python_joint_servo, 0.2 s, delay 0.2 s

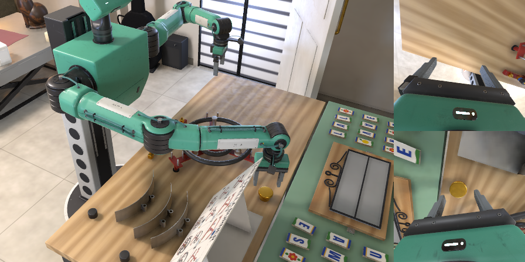R joints 88 4 -91 39 88 -88 100, 789 -64 82, 1 -2 -100, -90 -43 0, 72. L joints 90 99 -78 133 -82 99 -134, 343 457 173, 0 0 -100, 18 -98 0, 110. Torso joints 559. Base. Camera 968 -973 1006, -36 70 -62, 88 48 3
right.servo_j([1.538, 0.073, -1.584, 0.687, 1.544, -1.535, 1.738])
right.gripper.move(0.072)
left.servo_j([1.578, 1.724, -1.365, 2.322, -1.427, 1.724, -2.347])
left.gripper.move(0.110)
torso.move(0.559)
base.move(0.000, 0.000, 0.000)

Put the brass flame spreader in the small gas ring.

right.servo_j([1.485, 0.045, -1.584, 0.631, 1.517, -1.494, 1.714])
